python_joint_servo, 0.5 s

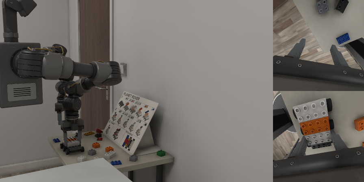R joints 84 -1 -119 121 -68 -20 -57, 314 -54 48, 0 0 -100, 100 -7 0, 63. L joints 95 28 -126 130 -60 -17 -42, 367 220 92, 0 0 -100, -74 -67 0, 71. Torso joints 794. Base. Camera -253 -1456 571, 56 81 -16, 82 -57 1
right.servo_j([1.458, -0.009, -2.076, 2.109, -1.180, -0.349, -0.993])
right.gripper.move(0.063)
left.servo_j([1.667, 0.491, -2.205, 2.272, -1.048, -0.294, -0.737])
left.gripper.move(0.071)
torso.move(0.794)
base.move(0.000, 0.000, 0.000)

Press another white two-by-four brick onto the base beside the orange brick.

right.servo_j([1.457, -0.008, -2.077, 2.113, -1.181, -0.352, -0.989])
right.gripper.move(0.078)
left.servo_j([1.668, 0.491, -2.205, 2.272, -1.048, -0.293, -0.737])
